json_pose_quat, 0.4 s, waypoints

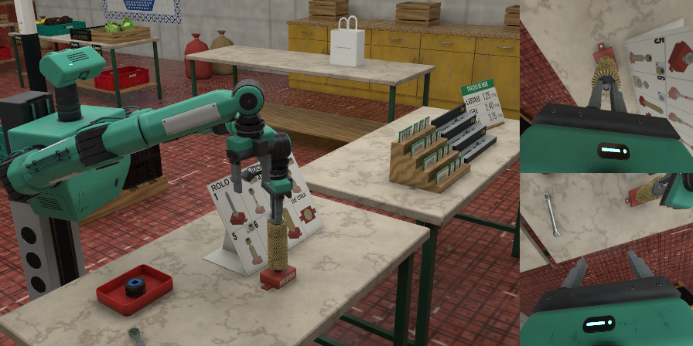R 768 -213 401, 0 1 -100, 42 91 1, 79. L 745 0 211, 0 0 -100, -69 72 0, 16. Base. Camera 1284 -1366 919, -37 86 -36, 92 38 -3
{"right": {"position": [0.768, -0.213, 0.401], "rotation": [0.000, 0.213, 0.977, 0.003], "gripper": 0.079}, "left": {"position": [0.745, 0.000, 0.211], "rotation": [0.001, -0.371, 0.928, -0.001], "gripper": 0.016}, "base": [0.000, 0.000, 0.000]}

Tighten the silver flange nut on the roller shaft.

{"right": {"position": [0.768, -0.214, 0.402]}, "left": {"position": [0.744, 0.001, 0.218], "rotation": [0.001, -0.376, 0.927, -0.001], "gripper": 0.048}}
